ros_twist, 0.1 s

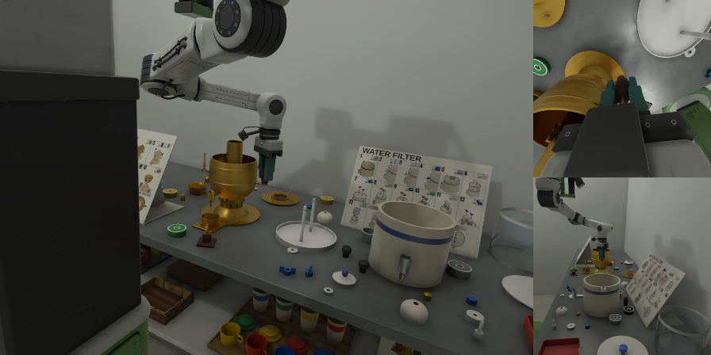R 670 102 169, 0 0 -100, -50 -86 0, 24. Base. Camera -268 -353 469, 86 42 -28, 45 -89 9

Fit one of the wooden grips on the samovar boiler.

twist: {linear: {x: 0.000, y: 0.000, z: 0.000}, angular: {x: 0.00, y: 0.00, z: 0.00}}
gripper: {position: 0.039}
cmd_vel: {linear: {x: 0.000, y: 0.000}, angular: {z: 0.00}}
